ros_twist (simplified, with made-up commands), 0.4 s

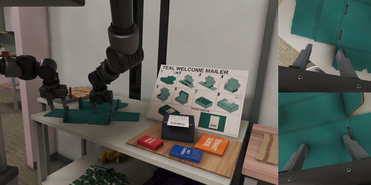R 593 -54 17, 38 3 -92, 9 -100 0, 82. L 465 122 59, 38 4 -93, 9 -100 0, 55. Base. Camera -385 -405 350, 96 16 -22, 17 -99 3

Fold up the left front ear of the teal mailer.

right_twist: {linear: {x: 0.000, y: 0.000, z: 0.000}, angular: {x: 0.00, y: 0.00, z: 0.00}}
right_gripper: {position: 0.082}
left_twist: {linear: {x: 0.005, y: -0.067, z: -0.076}, angular: {x: 0.00, y: 0.00, z: 0.00}}
left_gripper: {position: 0.055}
cmd_vel: {linear: {x: 0.000, y: 0.000}, angular: {z: 0.000}}
